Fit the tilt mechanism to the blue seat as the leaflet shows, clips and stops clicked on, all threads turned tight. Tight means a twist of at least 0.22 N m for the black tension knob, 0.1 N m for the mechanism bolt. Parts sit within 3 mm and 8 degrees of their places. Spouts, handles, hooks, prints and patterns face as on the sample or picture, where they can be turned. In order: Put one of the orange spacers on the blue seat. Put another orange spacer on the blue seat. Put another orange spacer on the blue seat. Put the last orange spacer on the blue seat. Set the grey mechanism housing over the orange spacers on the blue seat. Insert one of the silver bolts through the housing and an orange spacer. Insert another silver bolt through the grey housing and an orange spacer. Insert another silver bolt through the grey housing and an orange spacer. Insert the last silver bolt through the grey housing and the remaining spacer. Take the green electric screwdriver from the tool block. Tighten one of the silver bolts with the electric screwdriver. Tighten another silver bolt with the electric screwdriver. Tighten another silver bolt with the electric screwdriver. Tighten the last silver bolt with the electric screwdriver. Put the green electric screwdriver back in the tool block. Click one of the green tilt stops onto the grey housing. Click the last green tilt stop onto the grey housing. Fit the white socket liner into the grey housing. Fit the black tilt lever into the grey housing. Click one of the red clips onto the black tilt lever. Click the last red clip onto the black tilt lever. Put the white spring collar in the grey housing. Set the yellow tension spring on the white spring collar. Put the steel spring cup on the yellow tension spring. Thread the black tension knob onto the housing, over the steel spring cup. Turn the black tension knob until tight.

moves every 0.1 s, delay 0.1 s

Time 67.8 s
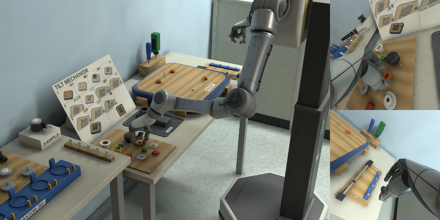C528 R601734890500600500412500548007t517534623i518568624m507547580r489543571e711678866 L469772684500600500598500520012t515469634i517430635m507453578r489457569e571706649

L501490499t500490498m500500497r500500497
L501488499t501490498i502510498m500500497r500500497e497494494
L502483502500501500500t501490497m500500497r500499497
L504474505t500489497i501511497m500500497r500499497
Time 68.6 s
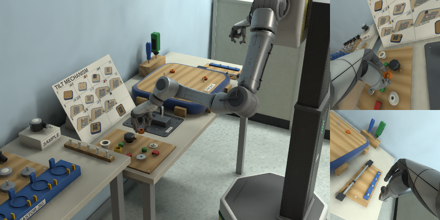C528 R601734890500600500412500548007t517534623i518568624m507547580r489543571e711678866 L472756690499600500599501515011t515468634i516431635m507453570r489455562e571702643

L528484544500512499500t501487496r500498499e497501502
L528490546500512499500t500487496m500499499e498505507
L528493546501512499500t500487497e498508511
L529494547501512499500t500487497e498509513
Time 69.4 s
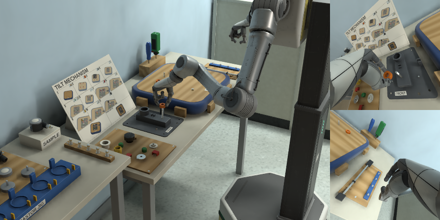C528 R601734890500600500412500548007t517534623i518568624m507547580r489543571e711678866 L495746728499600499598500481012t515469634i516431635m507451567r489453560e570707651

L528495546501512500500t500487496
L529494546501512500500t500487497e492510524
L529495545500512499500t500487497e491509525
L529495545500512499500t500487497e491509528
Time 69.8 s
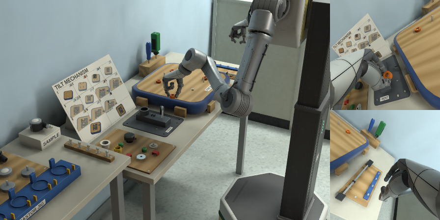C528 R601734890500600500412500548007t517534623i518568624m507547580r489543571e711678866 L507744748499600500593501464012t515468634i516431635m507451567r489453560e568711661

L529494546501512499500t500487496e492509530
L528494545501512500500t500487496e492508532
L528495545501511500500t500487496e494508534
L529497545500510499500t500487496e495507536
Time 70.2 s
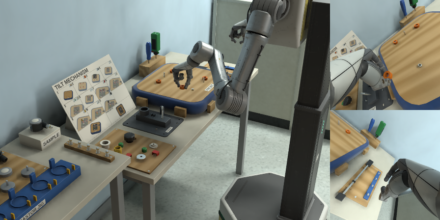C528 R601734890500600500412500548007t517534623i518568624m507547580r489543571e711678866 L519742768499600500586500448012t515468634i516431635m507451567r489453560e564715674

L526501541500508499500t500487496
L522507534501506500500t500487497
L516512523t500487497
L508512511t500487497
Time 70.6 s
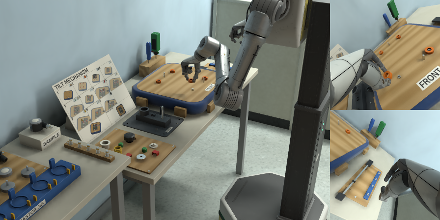C528 R601734890500600500412500548007t517534623i518568624m507547580r489543571e711678866 L530743787500600499579500438011t515468634i516431635m507451567r489453560e564718688

L503509502t500487496
Lt500487496
Lt500487496
L500499499t500487496
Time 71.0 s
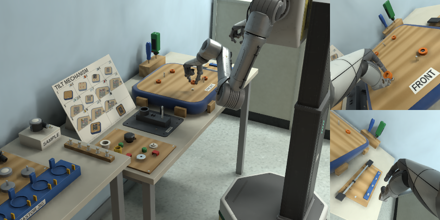C528 R601734890500600500412500548007t517534623i518568624m507547580r489543571e711678866 L532747790500600500578500438011t515468634i516431635m507451567r489453560e566719690

Lt499487496
Lt499487497
Lt499487497
Lt499487497
Lt499487496
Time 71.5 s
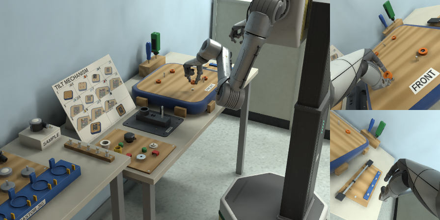C528 R601734890500600500412500548007t517534623i518568624m507547580r489543571e711678866 L532747790500600500578500438012t515469634i516431635m507451567r489453560e566719690

Lt499487496
L500501499t499487496
L498503498t499487496
L498506497t499487496
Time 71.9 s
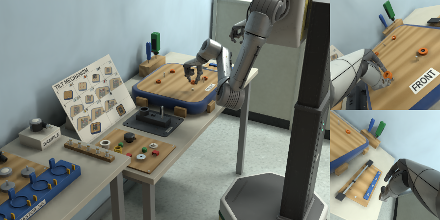C528 R601734890500600500412500548007t517534623i518568624m507547580r489543571e711678866 L532747790500600500578500438012t515468634i516431635m507451567r489453560e566719690

L499510497t499487496
L500512499t499487497
L501510499t499487497
L501508499t499487496
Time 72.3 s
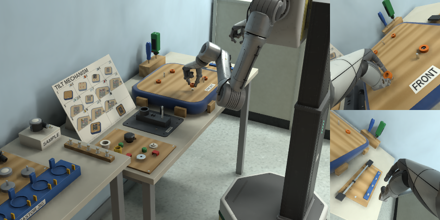C528 R601734890500600500412500548007t517534623i518568624m507547580r489543571e711678866 L531751789500600500578500438012t515468634i516431635m507451567r489453560e566719689

L500506499t499487496
L500504499t499487496
L500503498t499487496
L501503499t499487496
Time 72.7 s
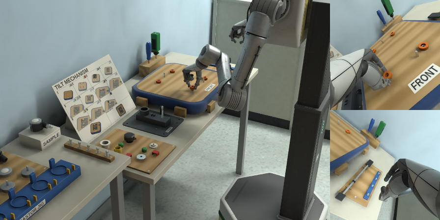C528 R601734890500600500412500548007t517534623i518568624m507547580r489543571e711678866 L531754789500600500578500438012t515468634i516431635m507451567r489453560e567720688

L501504499t499487496
L500503499t499487497e496499499
L500503499t499487497
L500502499t499487497
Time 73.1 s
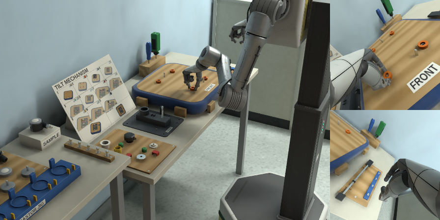C528 R602734890500600500412500548007t517534623i518568624m507547580r489543571e711678866 L531756789500600500578500438012t515468634i516431635m507451567r489453560e567719688

Lt499487496
Lt499487496
Lt499487496
Lt499487496
Lt498487496
Lt498487496
L500500498t498487497
Lt498487497
Lt498487496
Lt498487496
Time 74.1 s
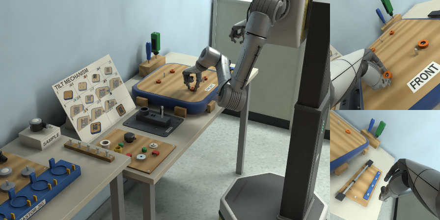C528 R601734890500600500412500548007t517534623i518568624m507547580r489543571e711678866 L531757789500600500578500438011t515468634i516431635m507451567r489453560e567719687

Lt498487496
Lt499490497i502510497
Lt500496499i501504499
Lt500501500i500499500
hold
Li500499500
Lt500501500
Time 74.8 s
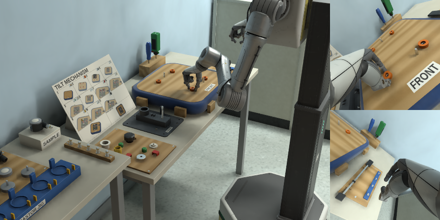C528 R601734890500600500412500548007t517534623i518568624m507547580r489543571e711678866 L531757789500600500578500438014t515470634i516429635m507451567r489453560e567719687

Lt500503500i500498500
Li500498500
Li500498500m500501502r500501502
L501494498i500498500m500501506r500502505
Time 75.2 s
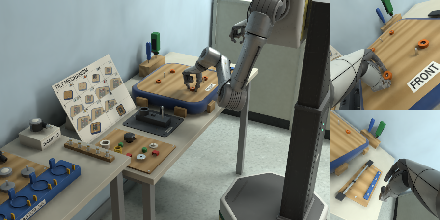C528 R601734890500600500412500548007t517534623i518568624m507547580r489543571e711678866 L531757789500600500578500438018t515473634i516427635m507451568r489453560e567719687

L500489498m500501506r500501506
L499487498500501500500m500500507r500501506
L497488496m500500503r500501505
L490490488500504500500t500501500m500500502r500502504
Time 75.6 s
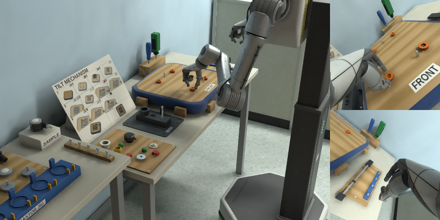C528 R601734890500600500412500548007t517534623i518568624m507547580r489543571e711678866 L531752789500600500578500437018t515473634i516425635m507452576r489456569e565719687

L483493480500508500500m500500502
L479496477500513500500t500501501
L478499477500517500500m499500502r500500501
L478500477500519500500m499500502
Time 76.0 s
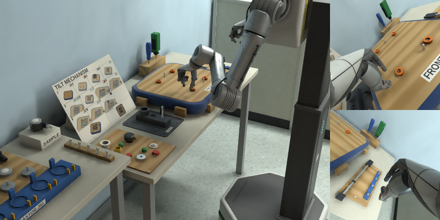C528 R601734890500600500412500548007t517534623i518568624m507547580r489543571e711678866 L524751781500600500568500427019t515474634i517425635m507453578r489457571e559715679

L479500477500519499500m500500502
L480500477500520499500
L479501478501520500500m500500501e466462472
L479501477501520500500e467460475
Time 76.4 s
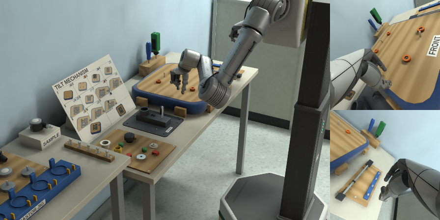C528 R601734890500600500412500548007t517534623i518568624m507547580r489543571e711678866 L515751772500600499544499410019t514474634i517425635m507453580r489457571e546703665

L479501477500520499500
L479501477500520499500
L479501478500519499500
L479501477500519499500
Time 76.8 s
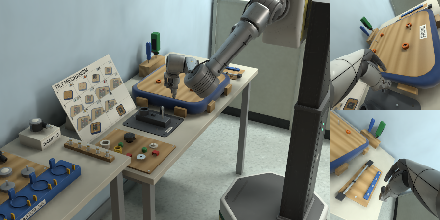C528 R601734890500600500412500548007t517534623i518568624m507547580r489543571e711678866 L506752763500600499516500401019t514474634i517425635m507453580r489457571e533686656

L479501477500520500500
L479501477500520500500
L479501478500519499500
L479501478500519499500
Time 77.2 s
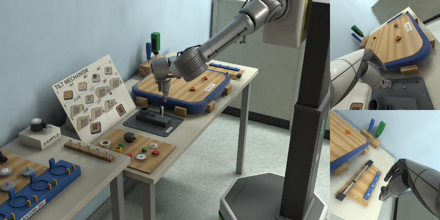C528 R601734890500600500412500548007t517534623i518568624m507547580r489543571e711678866 L497753753499600500487500401019t515474634i517425635m507453580r489457571e522668654

L480501478500520500500
L480502478500519500500
L479504477499517499500
L482506481499513499500
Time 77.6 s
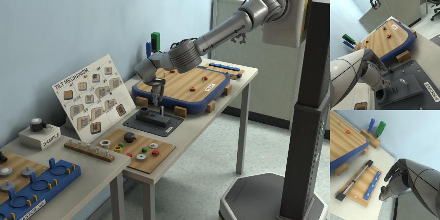C528 R601734890500600500412500548007t517534623i518568624m507547580r489543571e711678866 L487754744499600501461500408019t515474634i517425635m507453580r489457571e517661657

L487509485499507499500
L493510491
L499510496
L501506499
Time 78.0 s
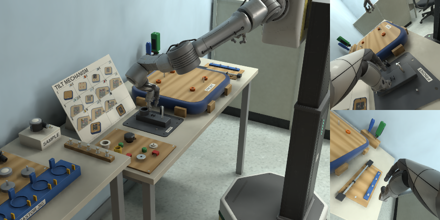C528 R601734890500600500412500548007t517534623i518568624m507547580r489543571e711678866 L482757738501600500452500412019t514474634i517425635m507453580r489457571e516663660

hold
hold
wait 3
L501498500
hold
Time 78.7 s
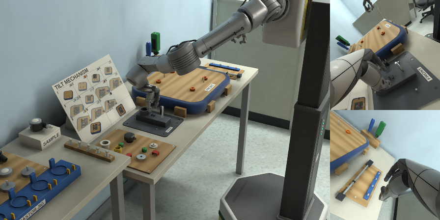C528 R601734890500600500412500548007t517534623i518568624m507547580r489543571e711678866 L482758738500600500452500412019t515474634i517425635m507453580r489457571e516664661

L501499500
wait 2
Lt500501500i500499501m500500501
Lt499507501i501490502m500499507r500501504
Lt497520502i502480502m499490532r499501522
Lt495529500i505471500m497461550r498475551
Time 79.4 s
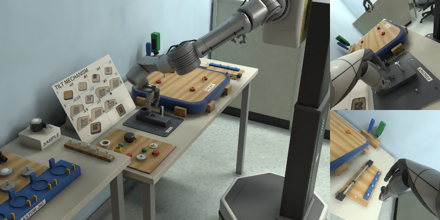C528 R601734890500600500412500548007t517534623i518568624m507547580r489543571e711678866 L482758739500600500453500412023t514476635i517421637m507453582r489457573e516664661

Lt496527497i504477498m499446543r498446553
Li506485497m501452519r500435531
Lm502471503r501462509
Lm501486500r501482499
